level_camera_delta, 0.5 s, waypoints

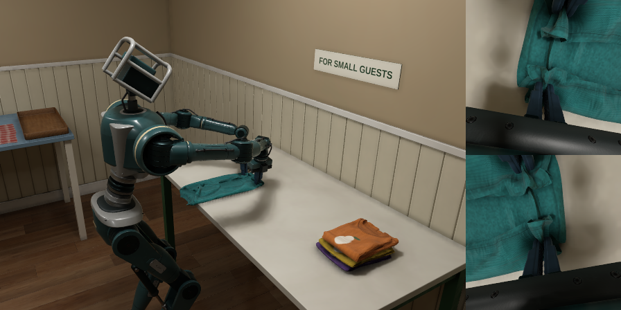R 117 856 1747, -7 99 13, 86 0 51, 5. L 57 857 1848, 6 99 -11, -86 0 -50, 6. Base. Camera 874, 0 38 92, 100 0 0

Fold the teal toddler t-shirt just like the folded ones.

R497497498499499501502 L497498499500498501494 B499500500
